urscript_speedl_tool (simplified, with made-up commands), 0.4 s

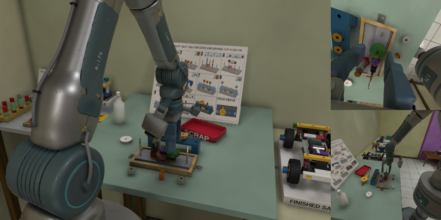R 18 496 816, 0 100 -2, -30 -2 -95, 51. Base. Camera 579, 0 40 91, 100 0 0

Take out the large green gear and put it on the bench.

speedl(in_tool([0.001, -0.003, 0.051, 0.00, 0.00, 0.00]), a=5)
rq_move(111)
set_base([0.000, 0.000, 0.000])
